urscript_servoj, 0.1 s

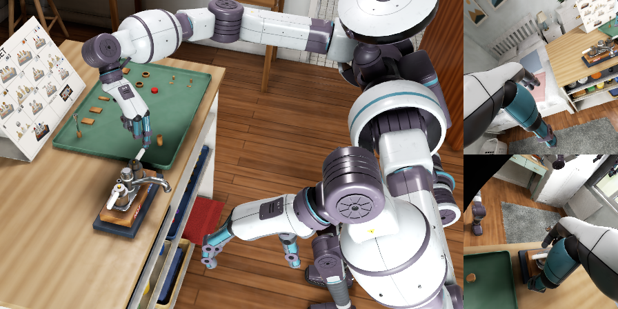R joints 126 9 -85 58 126 -90 -81, 784 134 1002, 1 -1 -100, -67 74 -1, 56, tips 22 5 154, 21 108 154, 9 55 92. L joints 15 78 72 104 87 -108 3, 451 680 1228, 1 -1 -100, -100 0 -1, 119, tips 21 14 152, 30 -130 154, 6 -130 154. Torso joints 350. Camera 505 1171 1927, 0 -73 -68, -100 -6 6
servoj([2.1921, 0.1507, -1.4864, 1.0166, 2.1926, -1.5771, -1.4085]) # right
rq_move(135) # right
set_thumb([0.022, 0.005, 0.154]) # right
set_index([0.021, 0.108, 0.154]) # right
set_middle([0.009, 0.055, 0.092]) # right
servoj([0.2653, 1.3627, 1.2574, 1.8170, 1.5260, -1.8771, 0.0543]) # left
rq_move(0) # left
set_thumb([0.021, 0.014, 0.152]) # left
set_index([0.030, -0.130, 0.154]) # left
set_middle([0.006, -0.130, 0.154]) # left
set_torso([0.350])

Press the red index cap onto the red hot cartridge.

servoj([2.1821, 0.3079, -1.4942, 1.1737, 2.1812, -1.4461, -1.2335]) # right
rq_move(163) # right
set_thumb([0.022, 0.015, 0.150]) # right
set_index([0.023, 0.097, 0.141]) # right
set_middle([0.009, 0.054, 0.092]) # right
servoj([0.2630, 1.3598, 1.2553, 1.8199, 1.5234, -1.8763, 0.0533]) # left
set_torso([0.353])
